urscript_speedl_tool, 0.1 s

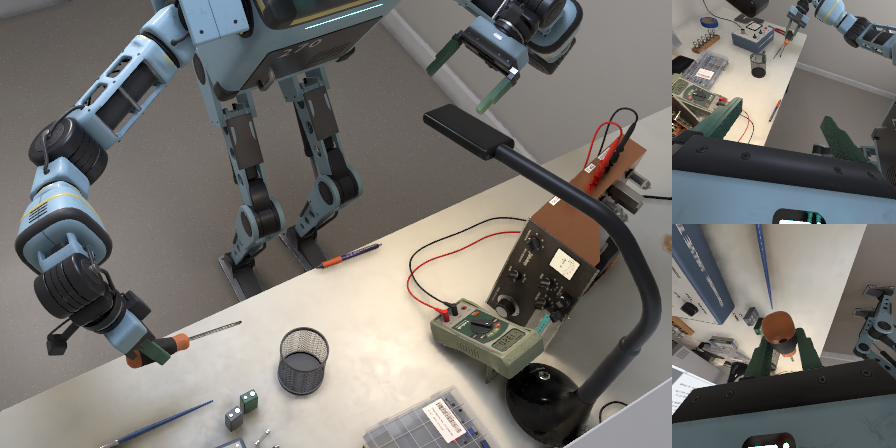R -169 1121 562, 47 88 1, -59 31 74, 33. L 310 931 1000, -64 49 -59, -66 3 75, 110. Camera 1259, 8 80 59, 99 -10 0

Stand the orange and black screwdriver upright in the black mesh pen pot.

speedl(in_tool([-0.141, -0.163, -0.116, 0.28, 0.56, -0.90]), a=5) # right
rq_move(202) # right
speedl(in_tool([0.000, 0.000, 0.000, 0.00, 0.00, 0.00]), a=5) # left
rq_move(0) # left
